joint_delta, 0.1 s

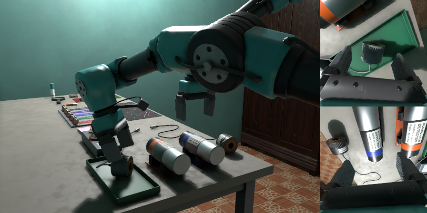R joints -16 44 92 -25 52 60, 673 -125 146, 0 0 -100, 45 89 0, 94. L joints -11 71 41 -7 88 39, 777 104 81, -31 -14 -94, -39 92 0, 90. Camera 297 616 359, 55 -80 -23, -83 -56 0

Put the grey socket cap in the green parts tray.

L490482479503540504504
